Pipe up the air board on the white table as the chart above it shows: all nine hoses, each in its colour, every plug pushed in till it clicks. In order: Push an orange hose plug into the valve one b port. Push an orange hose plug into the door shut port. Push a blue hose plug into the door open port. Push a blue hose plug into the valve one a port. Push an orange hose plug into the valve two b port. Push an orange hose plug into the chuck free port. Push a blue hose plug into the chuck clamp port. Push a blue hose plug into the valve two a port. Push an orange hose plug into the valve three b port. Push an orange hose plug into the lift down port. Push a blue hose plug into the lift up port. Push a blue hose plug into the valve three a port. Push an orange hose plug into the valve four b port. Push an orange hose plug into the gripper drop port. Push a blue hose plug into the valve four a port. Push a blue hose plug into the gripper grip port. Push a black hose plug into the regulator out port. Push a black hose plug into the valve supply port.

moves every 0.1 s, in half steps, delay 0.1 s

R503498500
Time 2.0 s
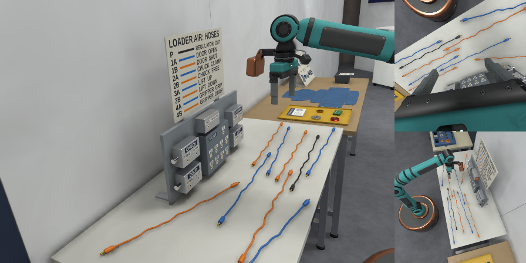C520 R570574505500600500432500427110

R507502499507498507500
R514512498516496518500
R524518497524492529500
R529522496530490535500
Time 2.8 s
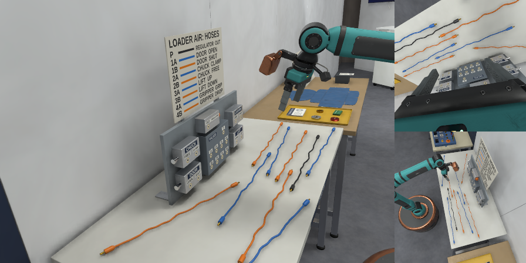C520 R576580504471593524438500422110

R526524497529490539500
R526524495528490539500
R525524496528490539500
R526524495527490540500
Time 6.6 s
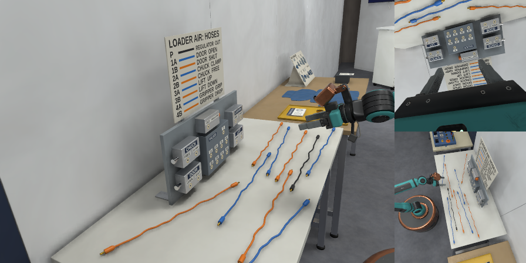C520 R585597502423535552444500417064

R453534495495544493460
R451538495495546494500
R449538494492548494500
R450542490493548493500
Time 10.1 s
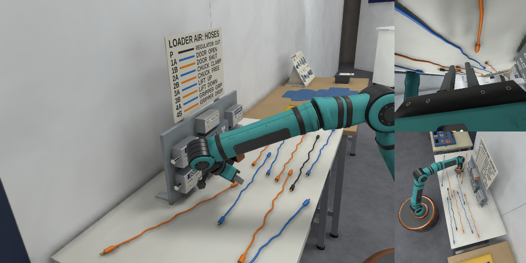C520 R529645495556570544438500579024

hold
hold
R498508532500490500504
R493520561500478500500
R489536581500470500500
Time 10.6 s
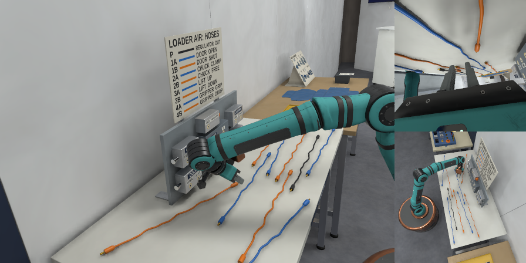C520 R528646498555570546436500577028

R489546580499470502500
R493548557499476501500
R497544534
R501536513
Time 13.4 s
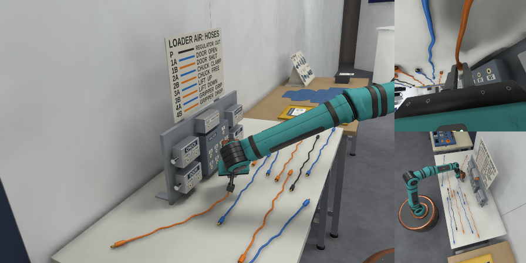C520 R523650515495571571400500493013

R495490514500454502500
R494490513500454502500
R495492513500454502500
R494490513499452502500
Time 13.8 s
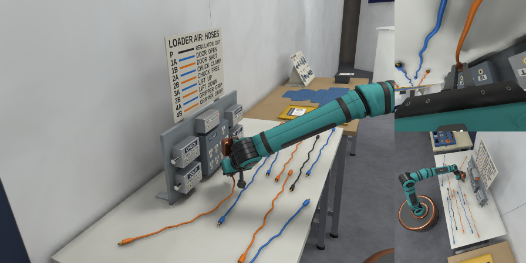C520 R522649518474571566407500462013

R493492512500452500500
R493490515499452502500
R492492511500452500500
R491492514499452502500
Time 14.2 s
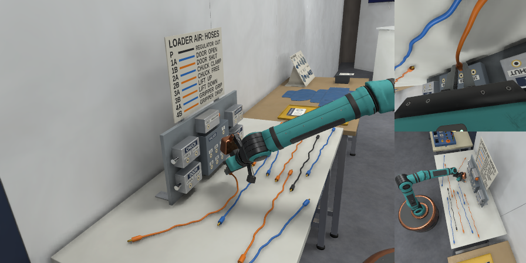C520 R520648520458571557420501441013

R492492511499452502500
R491494513499454502500
R489494511499454501500
R488494513500458500500
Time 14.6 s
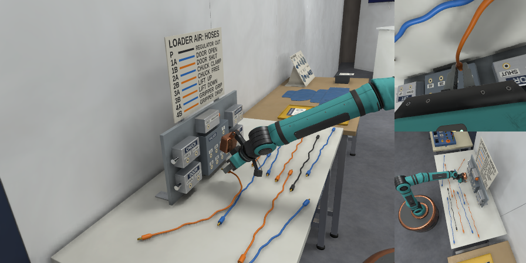C520 R518648522444571543439500421013

R482494516500470500500
R478496517
R481496511
R490498506
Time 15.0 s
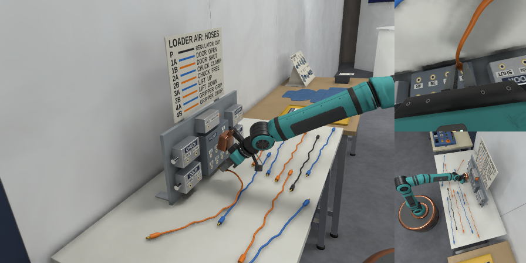C520 R514648524439571535450500413013

hold
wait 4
R500496500
R497496502
R493496504
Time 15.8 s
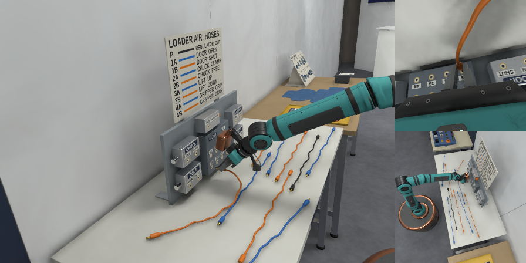C520 R514648525439571535450500413013

R491496508
R491496508
R491496508
R490496506
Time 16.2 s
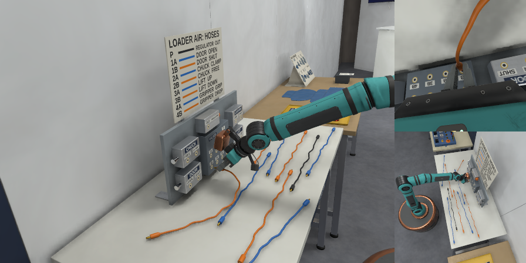C520 R512648526439571535450500413013

R490496506
R490498506
R491498508
R491498508
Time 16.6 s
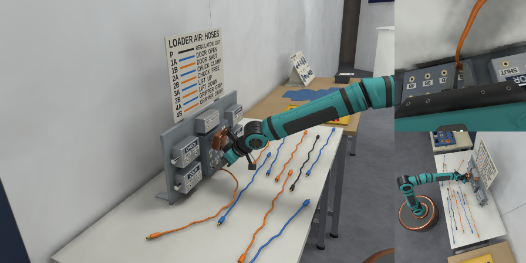C520 R509648527439571535450500413013

R491496508
R489496509
R487498510501500502500
R487498510
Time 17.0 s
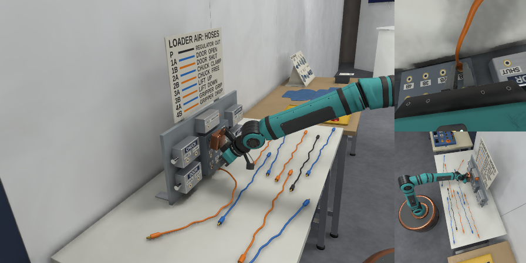C520 R508647528440572535450500413013

R485498511
R484498512
R485498511
R503498501
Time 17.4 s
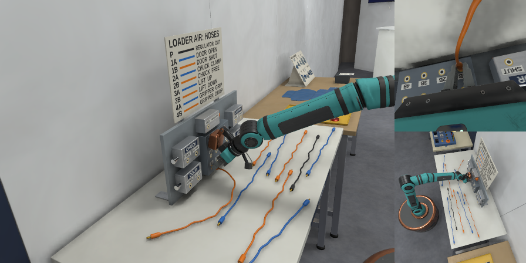C520 R507647528440572535450500413013

hold
hold
R503496501500500500500
hold
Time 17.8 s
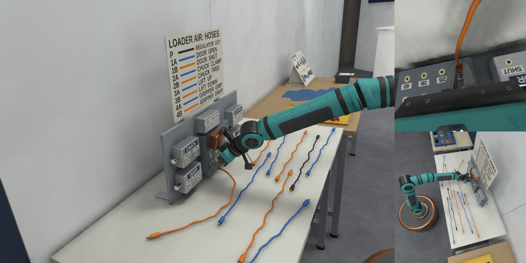C520 R507648528439571535450500413013

hold
R503498501501500502514
R504498500501500502511
R508498498
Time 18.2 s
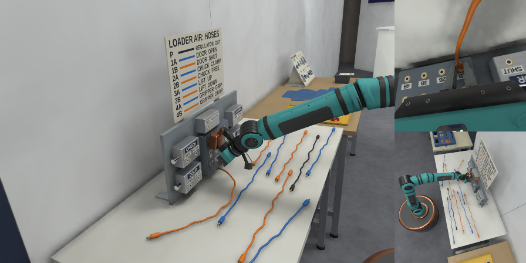C520 R507648528439571535450500413024

R511492496
R518476492500498500500
R524458482500496500500
R522448450500488500500
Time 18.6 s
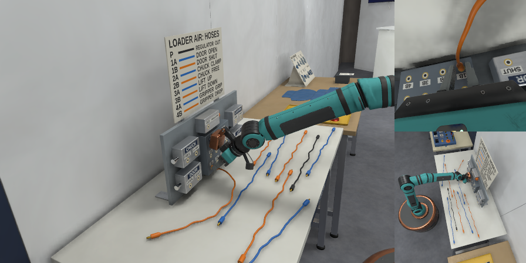C520 R509646528439571535451500413024

R516448415500482500500
R508460384500474500500
R501474368498472501500
R491488361498470501500
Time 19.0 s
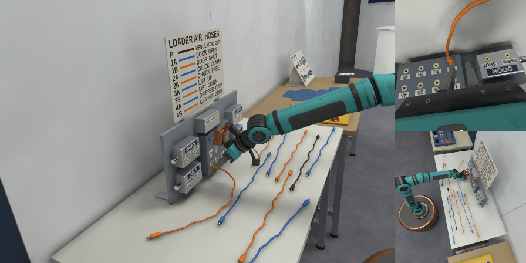C520 R511638510435571527463501407024

R484496360498470501500
R476500360500470500500
R466500362500470500500
R451500368498468501500
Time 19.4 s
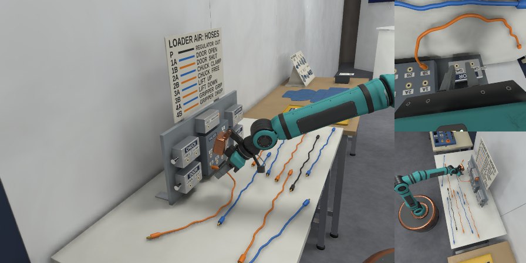C520 R508638489431571517477501403024

R435502377498468500500
R418504388498470500500
R403504401498470500500
R391502416498470502500
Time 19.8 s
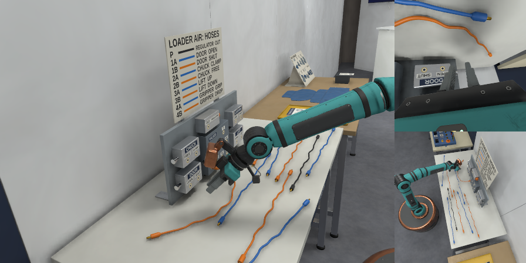C520 R496638468430571504495501400024

R383500430498470502500
R383498441500470502500
R389498448500472502500
R410498455500478502500
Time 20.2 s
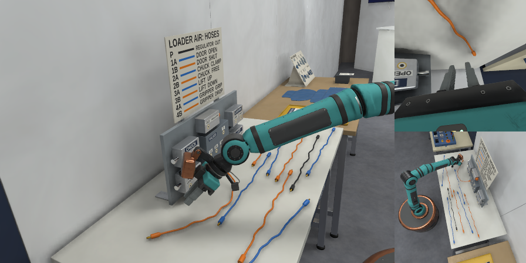C520 R476639456430571492512500401024

R435496463498484502500
R464494475
R484494487
hold
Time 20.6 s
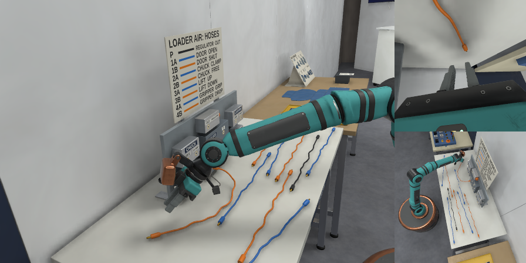C520 R465639450431571485521500402024

hold
hold
R481518486500492500500
R461540473500486500500
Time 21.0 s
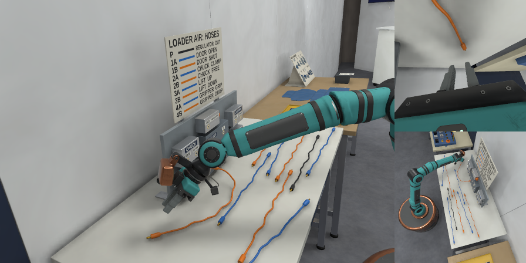C520 R464640449431571484523500403024

R447568464500480500500
R452578467500478500500
R471572477
R487558489499490502500
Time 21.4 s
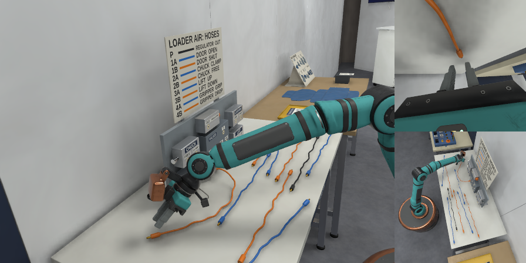C520 R456652444434571477533500406024

R498540495
R501528498
R503514499
hold
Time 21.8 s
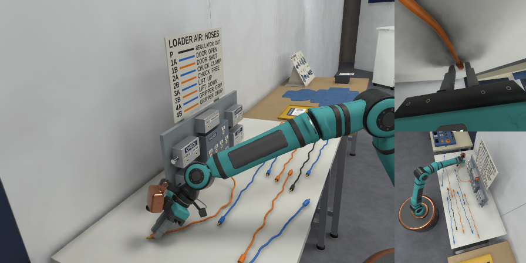C520 R455659443434571475535500406024

hold
R502496501
hold
R502496501500500500476
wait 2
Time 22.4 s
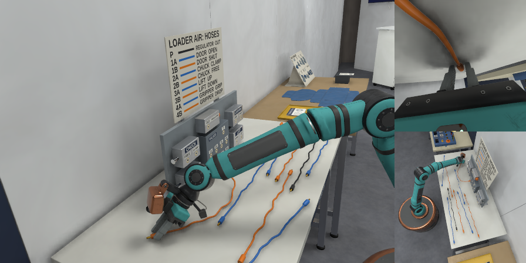C520 R455659443434571475535500406014

hold
R504492500
R508474501500504500500
R520452503500510500500
R552440510500520500500
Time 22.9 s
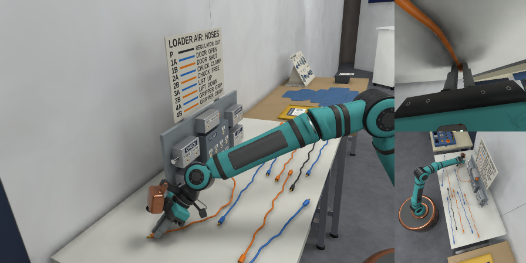C520 R456657443433571476534500406013

R586442521500530500500
R612454539502536501500
R622466556502540501500
R620478575502542500500
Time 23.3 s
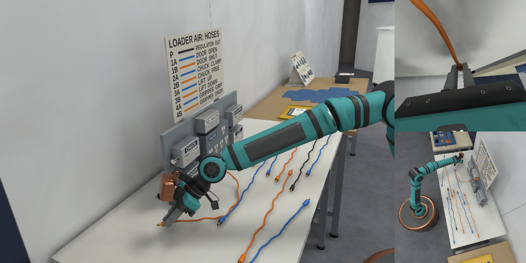C520 R470648448430570488517500401013

R615486589500544500500
R605490602500544498500
R597492611500544498500
R587494620502544498500
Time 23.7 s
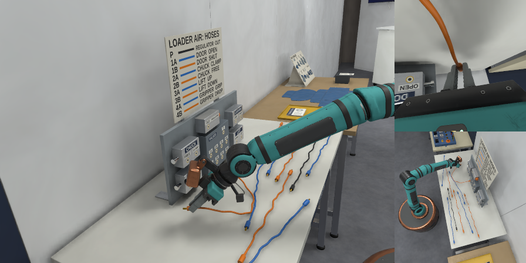C520 R489646463429570505492499400013

R577496628502546500500
R565496634502546500500
R551498636502544500500
R524498620502538499500
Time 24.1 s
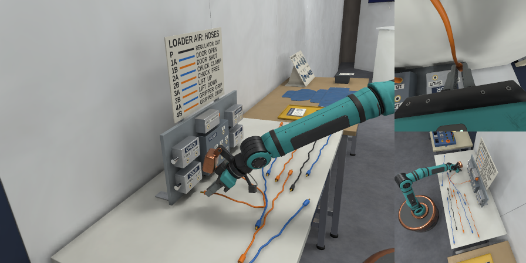C520 R502645487434570526463499407013

R498498598502530499500
R478498567502520499500
R472498541
R479496521
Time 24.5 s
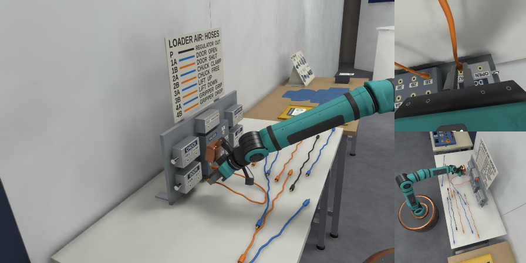C520 R500646501438570535451500413013

hold
hold
hold
hold
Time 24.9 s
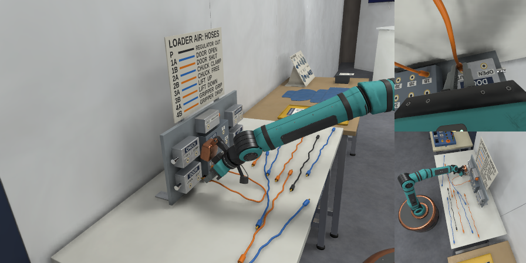C520 R499646502438570535450500413013

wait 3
R498500501
R495500503
R491500505
R490498506
R491498508
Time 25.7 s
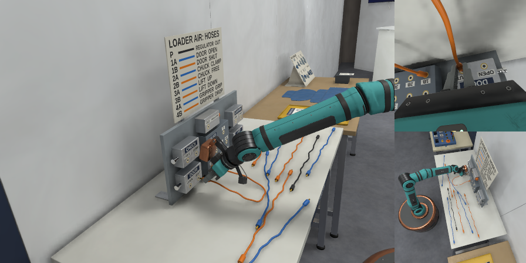C520 R497646502438570535450500413013

R491498508
R491496508
R489496509
R489498509
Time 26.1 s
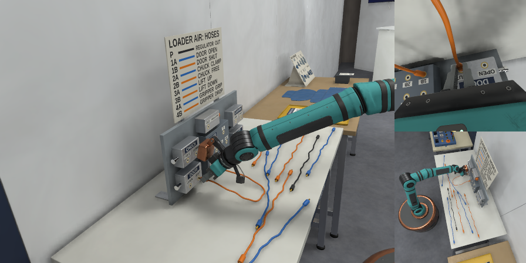C520 R495646503438570535451500413013

R489498509
R489498509500500500500
R485498511
R484498512
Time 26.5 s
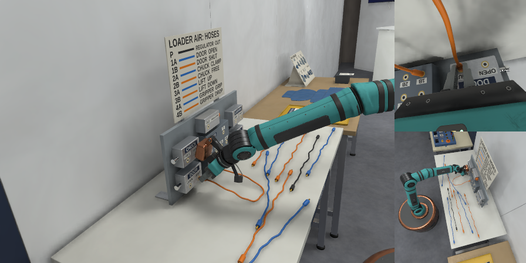C520 R493646504439571535451500413013

R484498512
R503498501501500502500
hold
hold
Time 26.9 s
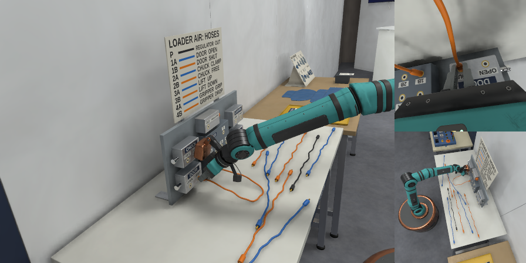C520 R493646504438571535451500413013

hold
hold
hold
R503498501500500500515
R504498500501500502511
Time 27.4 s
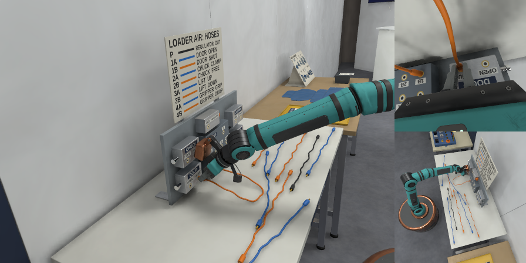C520 R493646504438571535451500413014

R506498499
R510494497
R517480493500498500500
R521466488500494500500
